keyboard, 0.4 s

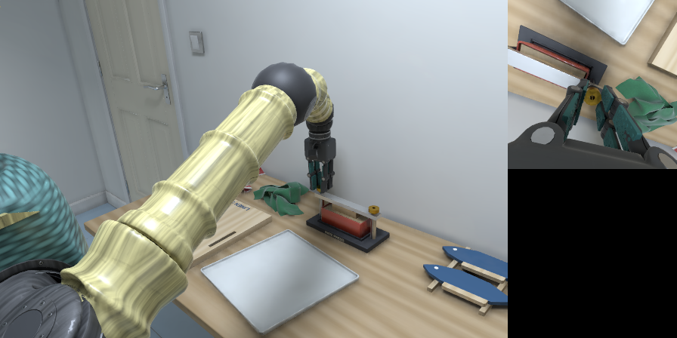R 156 595 1189, 0 100 -1, -75 1 66, 25. Base. Camera 730, -4 41 91, 100 9 0

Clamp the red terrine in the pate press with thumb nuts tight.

> a1 e45 x6
